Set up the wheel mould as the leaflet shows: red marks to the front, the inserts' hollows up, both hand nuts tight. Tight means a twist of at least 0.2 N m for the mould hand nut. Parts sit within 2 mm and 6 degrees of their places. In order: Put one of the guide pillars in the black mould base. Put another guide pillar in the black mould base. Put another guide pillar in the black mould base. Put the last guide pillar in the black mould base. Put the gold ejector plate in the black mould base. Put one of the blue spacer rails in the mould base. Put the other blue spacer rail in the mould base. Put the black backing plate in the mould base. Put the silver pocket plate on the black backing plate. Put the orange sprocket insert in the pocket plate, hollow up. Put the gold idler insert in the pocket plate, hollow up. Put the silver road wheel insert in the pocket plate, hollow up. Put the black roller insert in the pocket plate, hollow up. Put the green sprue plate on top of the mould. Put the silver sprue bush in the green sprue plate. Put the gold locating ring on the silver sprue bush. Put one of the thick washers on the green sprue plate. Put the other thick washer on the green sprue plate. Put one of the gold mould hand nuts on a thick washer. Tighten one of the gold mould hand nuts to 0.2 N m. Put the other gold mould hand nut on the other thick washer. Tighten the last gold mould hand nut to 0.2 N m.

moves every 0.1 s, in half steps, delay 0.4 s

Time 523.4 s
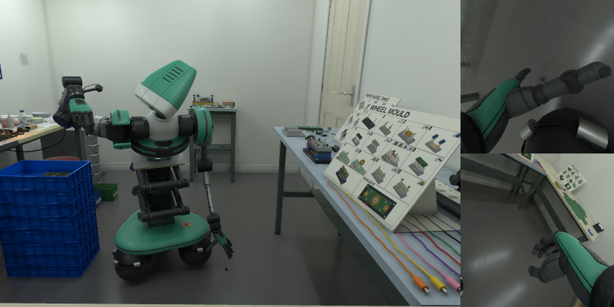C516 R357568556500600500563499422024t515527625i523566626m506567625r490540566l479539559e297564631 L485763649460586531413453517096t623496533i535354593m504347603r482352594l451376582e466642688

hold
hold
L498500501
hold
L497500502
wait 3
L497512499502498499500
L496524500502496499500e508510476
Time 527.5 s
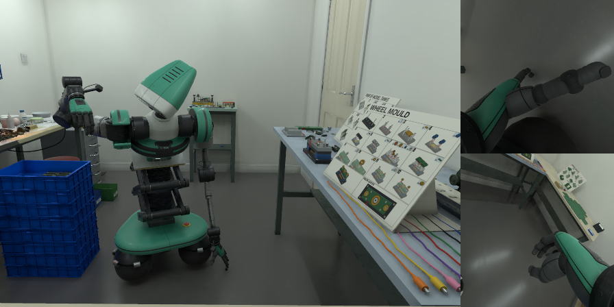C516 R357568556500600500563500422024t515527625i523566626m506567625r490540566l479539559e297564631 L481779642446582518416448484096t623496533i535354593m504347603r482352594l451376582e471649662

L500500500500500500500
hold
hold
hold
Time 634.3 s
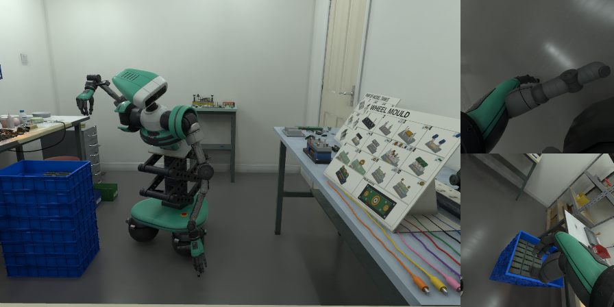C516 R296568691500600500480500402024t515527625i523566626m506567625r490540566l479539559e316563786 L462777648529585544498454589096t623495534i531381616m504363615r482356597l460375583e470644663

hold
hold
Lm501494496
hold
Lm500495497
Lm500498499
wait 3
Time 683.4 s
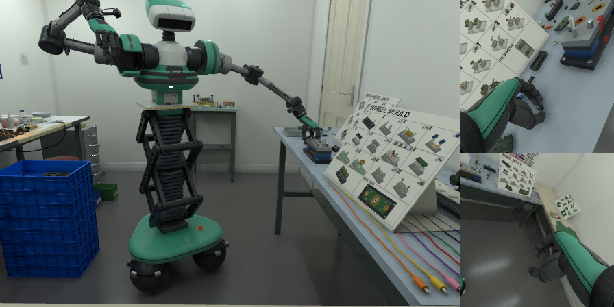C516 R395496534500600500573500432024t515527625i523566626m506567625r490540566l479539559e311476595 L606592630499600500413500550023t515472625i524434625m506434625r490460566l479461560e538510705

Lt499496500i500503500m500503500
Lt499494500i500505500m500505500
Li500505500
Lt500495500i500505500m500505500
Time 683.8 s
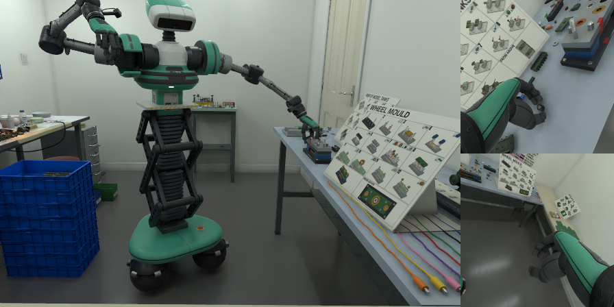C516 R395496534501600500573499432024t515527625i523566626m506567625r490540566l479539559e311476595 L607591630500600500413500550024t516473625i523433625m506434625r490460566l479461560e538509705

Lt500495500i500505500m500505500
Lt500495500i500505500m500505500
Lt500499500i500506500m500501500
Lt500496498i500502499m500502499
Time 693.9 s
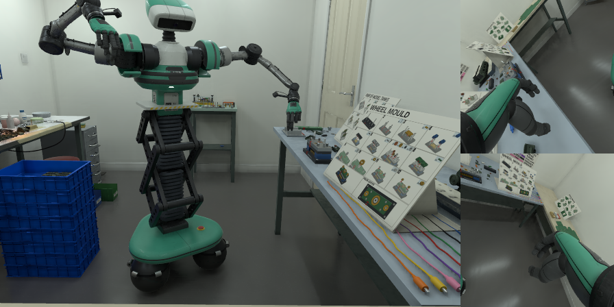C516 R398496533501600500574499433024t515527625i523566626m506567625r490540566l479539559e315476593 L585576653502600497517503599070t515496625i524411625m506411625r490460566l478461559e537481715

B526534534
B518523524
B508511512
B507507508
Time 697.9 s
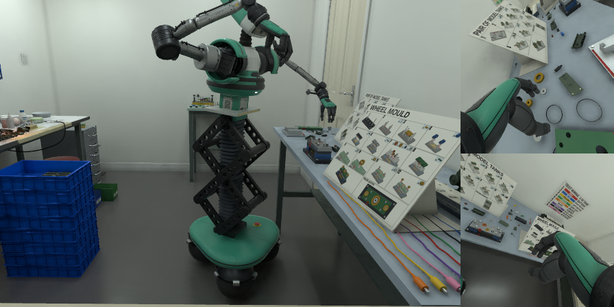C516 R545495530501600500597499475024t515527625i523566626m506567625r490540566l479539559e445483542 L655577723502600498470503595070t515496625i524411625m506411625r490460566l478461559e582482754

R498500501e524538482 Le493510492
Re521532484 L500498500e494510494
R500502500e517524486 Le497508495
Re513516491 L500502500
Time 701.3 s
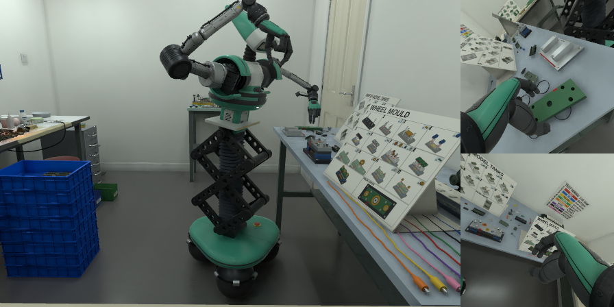C516 R545496530501600500597499475024t515527625i523566626m506567625r490540566l479539559e453498536 L637582745500600497510503599070t515496625i524411625m506411625r490460566l478461559e572496757

L490508494
L483518489
L484528488
L488534491
L493530495
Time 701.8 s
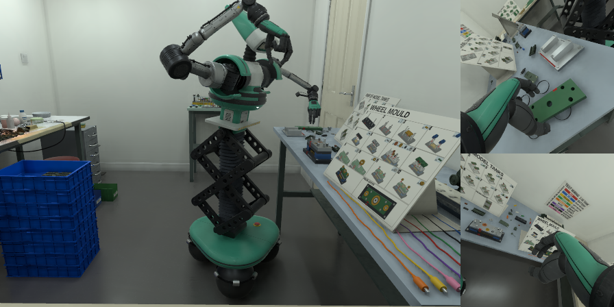C516 R545496530501600500597499475024t515527625i523566626m506567625r490540566l479539559e453498536 L636583744500600497510503599070t515496625i524411625m506411625r490460566l478461559e572496757

L497524499
L500520500
L500516500
L500508500
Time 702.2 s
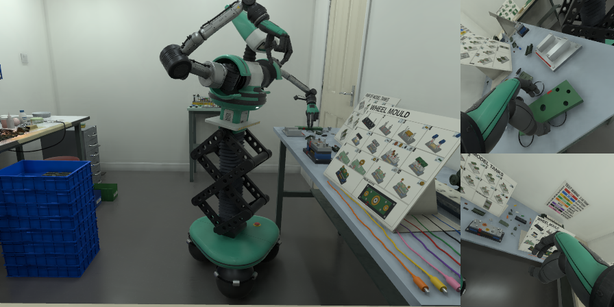C516 R545496530501600500597499475024t515527625i523566626m506567625r490540566l479539559e453498536 L633590742500600497510503599070t515496625i524411625m506411625r490460566l478461559e572497757

hold
hold
Lt500499500
Lt500497500i500504500m500503500
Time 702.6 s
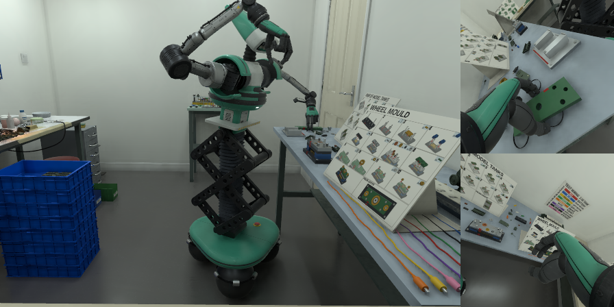C516 R545496530501600500597499475024t515527625i523566626m506567625r490540566l479539559e453498536 L633592742500600498510502599071t515496625i524411625m506411625r490460566l478461559e573498757

Lt500495500i500506500m500505500
hold
Lt500495500i500506500m500505500
Lt500495500i500505500m500505500
L499504498498500501500t500494500i500505500m500505500
Li500500501m501500500
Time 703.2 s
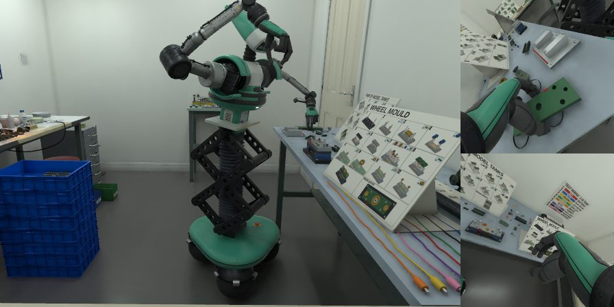C516 R545496530501600500597499475024t515527625i523566626m506567625r490540566l479539559e453498536 L633593742500600498510502599066t515496624i524415625m506414625r490460566l478461559e573498757

L500504500t500494500i500499500m500499500
Lt500494500m500499500
Lt500494501
Lt500493500
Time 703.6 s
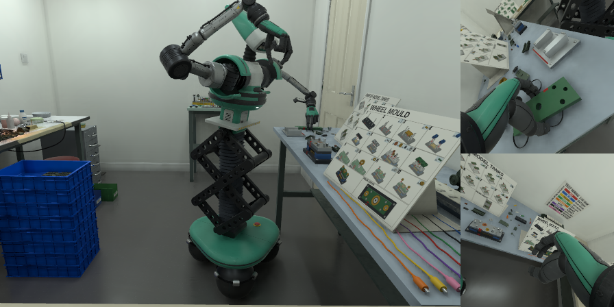C516 R545496530501600500597499475024t515527625i523566626m506567625r490540566l479539559e453498536 L633593742500600498510502599061t515495624i524419625m506419625r490460566l478461559e573498757

hold
Lt500495500
Lt500494500
hold
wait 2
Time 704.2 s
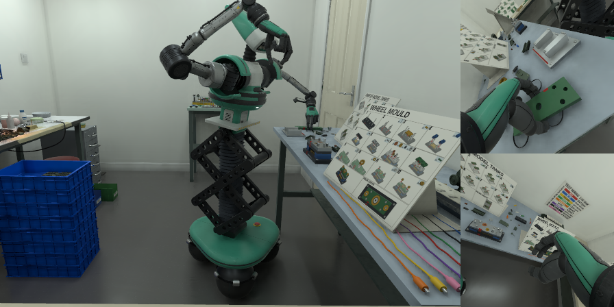C516 R545496530501600500597499475024t515527625i523566626m506567625r490540566l479539559e453498536 L634593742500600498510502599058t515491624i524417625m506417626r490460566l478461559e573498757

hold
Lt500494500
Lt500499500
Lt501490500i499505500m500505499r500500499l501500499
Lt502477497i499511499m500511498r500500497l501499498
Lt503464493i499517498m500517496l501500497
Lt503463491i499518497m500517495r500500497l501500497
Lt503461490i498520497m499519495r500500497l501500498
Ll501500498
Lm499519495r500500497l500500498
Ll500500498
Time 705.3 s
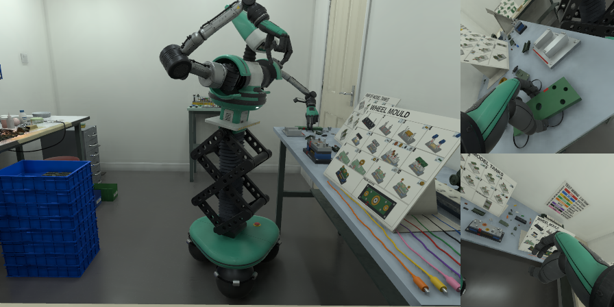C516 R545496530501600500597499475024t515527625i523566626m506567625r490540566l479539559e453498536 L634593742500600498510502599052t515487624i524420625m507420625r490460563l479461557e573498757

hold
L500502500i499520496r500499498l500499498
L500490500
L500476500
L500458500r500499499l500499499
L497444495
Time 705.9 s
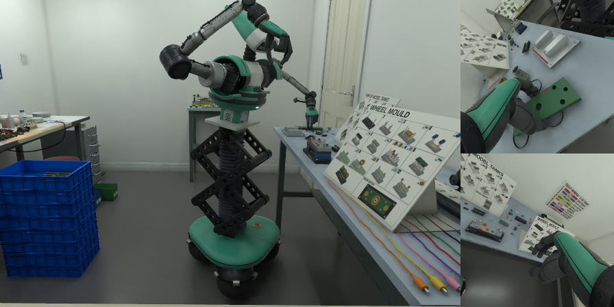C516 R545496530501600500597499475024t515527625i523566626m506567625r490540566l479539559e453498536 L633592742500600498510502599052t515487624i523420625m506420625r490460559l479460553e573498757

L493430474500506500500
L490430448500512500500r500499499l500499499
L488448420500518500500
L485466401500522500500
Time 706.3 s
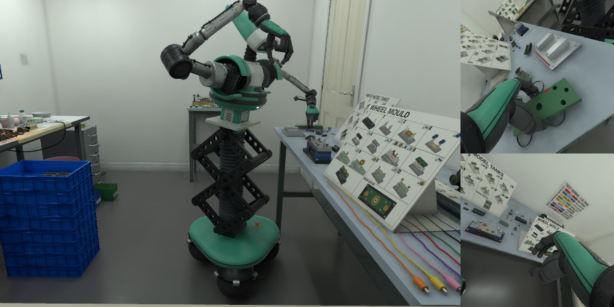C516 R546496531500600500597500475024t515527625i523566626m506567625r490540566l479539559e453498536 L634587742500600498510502599052t515487625i524421625m506420625r490459557l478459552e571496757

L483476393500524500500t503461489r499499499
L481478394500526500500
L480480392498526501500
L482480391498524501500
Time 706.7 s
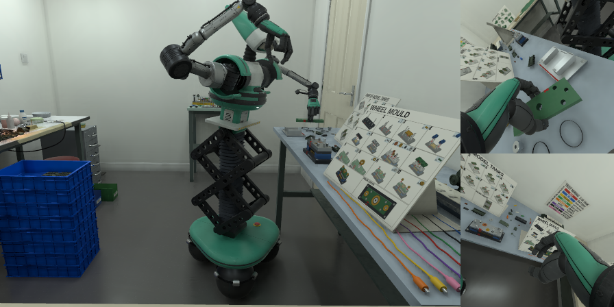C516 R545496530501600500597500475024t515527625i523566626m506567625r490540566l479539559e453498536 L631577727500600498523502597052t515487625i524421625m506420625r490458556l478458551e567492757

L482480391500524500500
L483480393500526500500
L482480391497526499500
L480480392497524499500
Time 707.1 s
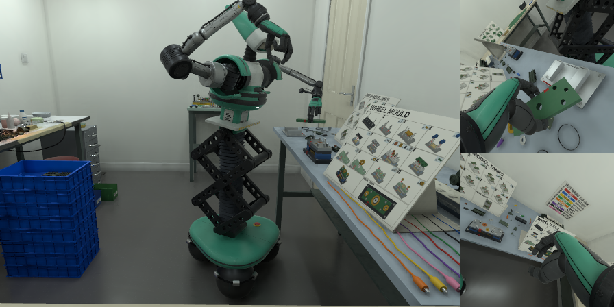C516 R545496530501600500597500475024t515527625i523566626m506567625r490540566l479539559e453498536 L627574704499600498541502591052t515487625i524421625m506420625r490457556l478458551e572493757

L480480392500524500500
L480480392500526500500
L482480391498526501500
L482480391498524501500
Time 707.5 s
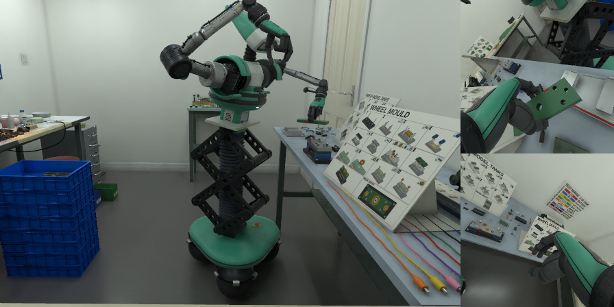C516 R545496530500600500597500475024t515527625i523566626m506567625r490540566l479539559e453498536 L623572681499600498557502582052t515487625i524421625m506420625r490457556l478458551e583501754

L481480394499524498500
L481480394499524498500
L480480392500524500500
L477480392500526500500
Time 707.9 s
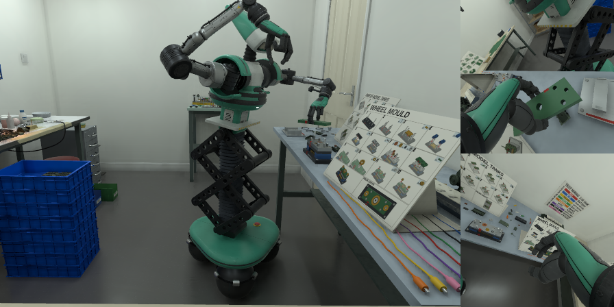C516 R545496530501600500597500475024t515527625i523566626m506567625r490540566l479539559e453498536 L618569658498600499572502569052t515487625i524421625m506420625r490457556l478458551e599517745

L478480393499526498500
L480480392497526499500e546522384
L478480393498524501500e537510380
L479478395500524500500e527504378
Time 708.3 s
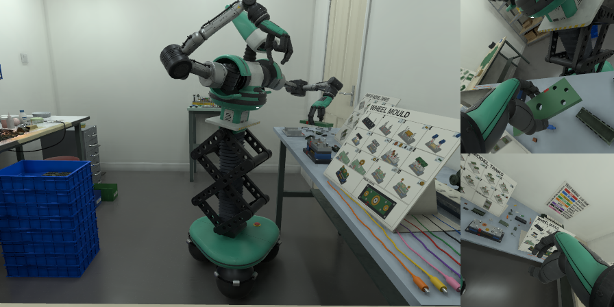C516 R545496530501600500597500475024t515527625i523566626m506567625r490540566l479539559e453498536 L614567635498600500584502555052t515487625i524421625m506420625r490457556l478458551e614532723

L479480395499526498500e517498377
L479480395499526498500e507490375
L478478393499524498500e498482376
L479478395497524499500e487474375
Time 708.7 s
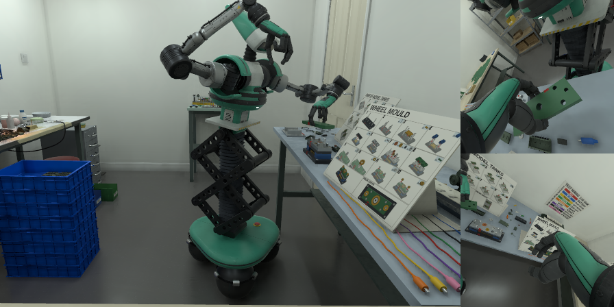C516 R545496530500600500597500475024t515527625i523566626m506567625r490540566l479539559e453498536 L610564612498600500592502538052t515487625i524421625m506420625r490457556l478458551e622535697

L479480395497526499500e480458379
L480480397497526499500e469444380
L483488407499522498500e458452389
L485496422499518498500e451458406
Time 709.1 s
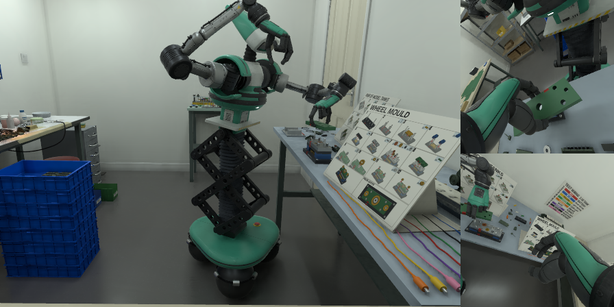C516 R545496530500600500597500475024t515527625i523566626m506567625r490540566l479539559e454498536 L606562589498600500598502520052t515487625i524421625m506420625r490457556l478458551e621532670

L491512455499510498500e468472445
L498520483496504497500e490486485
L503514501e502496504
Le505498504
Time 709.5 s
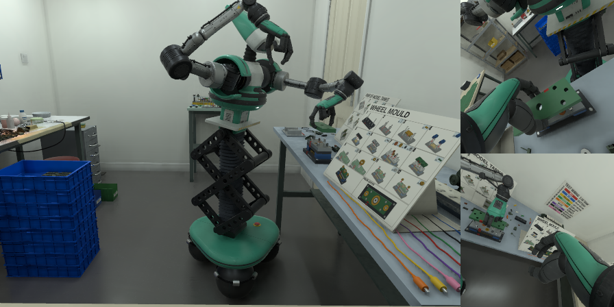C516 R545496530500600500597500475024t515527625i523566626m506567625r490540566l479539559e454498535 L602561569498600501600502503052t515487625i524421625m506420625r490457556l478458551e612522645

L499492503
hold
hold
hold
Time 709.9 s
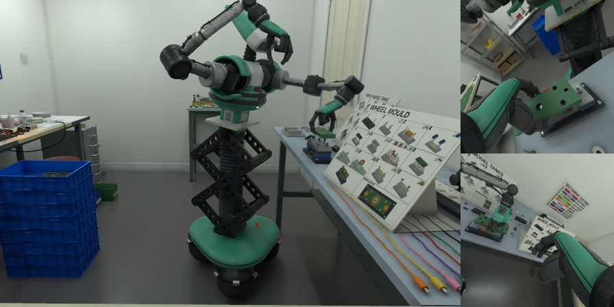C516 R545496530501600500597500475024t515527625i523566626m506567625r490540566l479539559e453498536 L602565567499600500600501501052t514487624i524421625m506420625r490457556l478458551e610521643

hold
hold
Lt505461489
L497490504
hold
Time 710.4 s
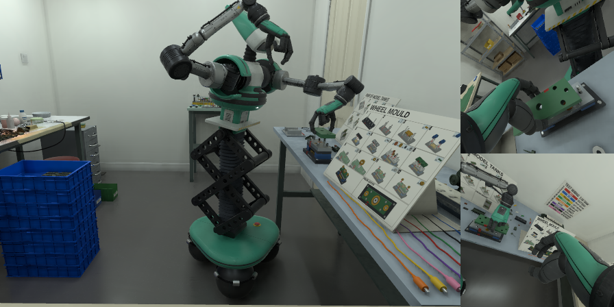C516 R545496530501600500597500475024t515527625i523566626m506567625r490540566l479539559e454498536 L602565566499600500600501501052t514487624i524421625m506420625r490457556l478458551e610521643

hold
L498490501
hold
L499490503
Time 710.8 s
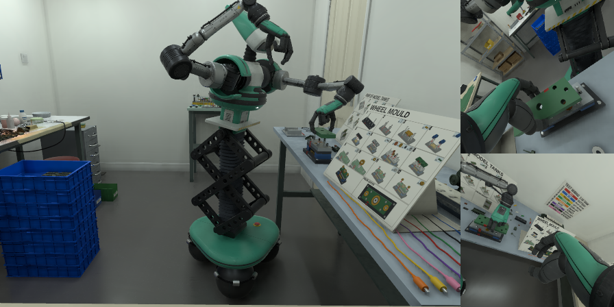C516 R545496530501600500597500475024t515527625i523566626m506567625r490540566l479539559e454498536 L602565567499600500600501501052t516487625i524421625m506420625r490457556l478458551e611521644

L499492510
L497494520
L496496523503502501500
L495494521
L494494515
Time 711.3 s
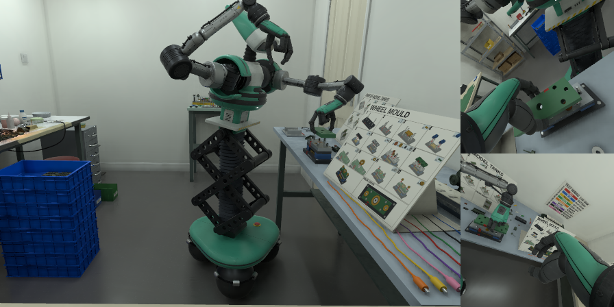C516 R545496530501600500597500475024t515527625i523566626m506567625r490540566l479539559e454498536 L602565567499600500600501501052t516487625i524421625m506420625r490457556l478458551e611522645

L497494511t502461489i498520496
L498494505
L499496503
L498498501
